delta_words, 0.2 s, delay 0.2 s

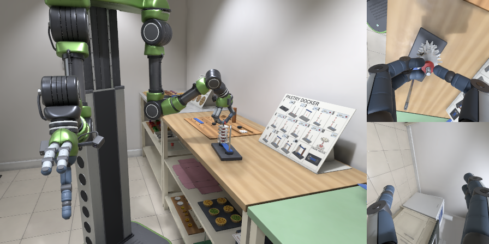R -228 255 432, 28 45 -85, 14 -89 -43, 126, tips 0 -75 146, 12 74 147, -12 74 147. L 203 345 1238, 1 100 0, 86 -1 50, 14, tips 0 18 129, 12 -13 130, -12 -13 130. Base. Camera 482, 0 26 96, 100 -1 0

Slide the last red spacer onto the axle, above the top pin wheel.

R right 0i500500500m500500500 L right 2 down 12 away 1 tipnear 2 tipleft 3 close 14t500496499i500504498m500503499 B500500500
